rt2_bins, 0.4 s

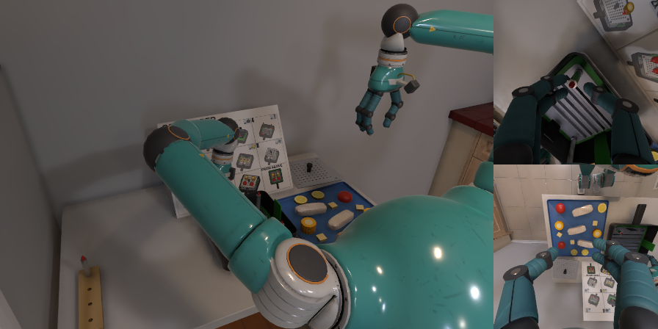R 321 -188 359, 0 0 -100, 0 100 0, 50, tips 0 -34 146, 12 33 147, -12 33 147. L 542 158 79, -6 19 -98, 64 -74 -18, 23, tips 0 20 145, 12 -21 146, -12 -19 146. Base. Camera -214 461 712, 75 -40 -52, -47 -88 0

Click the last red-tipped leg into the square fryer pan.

0 128 128 128 128 128 128 154 128 128 128 128 128 128 128 128 128 124 166 156 126 128 145 206 128 128 128 128 128 128 128 128 128 128 128 128
